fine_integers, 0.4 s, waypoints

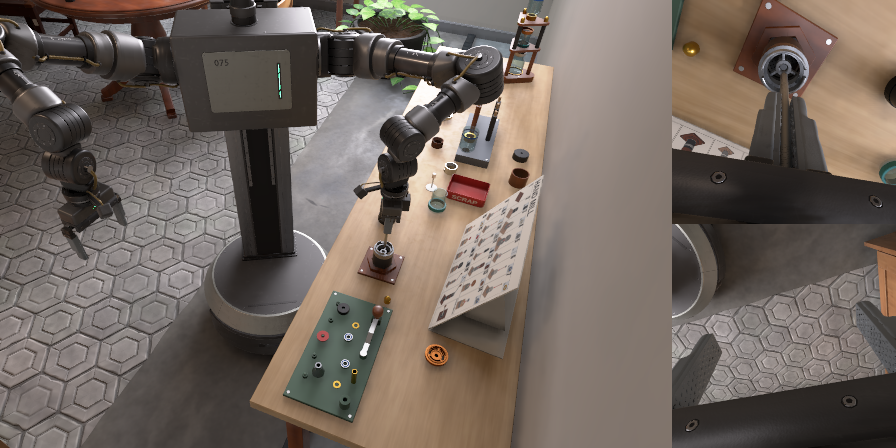R 458 -358 961, 0 0 -100, 83 -56 0, 110. L 422 333 878, -1 0 -100, -97 24 1, 7. Base. Camera 1272 42 1764, -70 12 -70, 14 99 3
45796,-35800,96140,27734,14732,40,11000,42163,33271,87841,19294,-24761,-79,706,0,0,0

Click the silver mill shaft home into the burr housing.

45806,-35773,96141,27732,14732,38,11000,42197,33240,85350,19298,-24759,85,36,0,0,-2
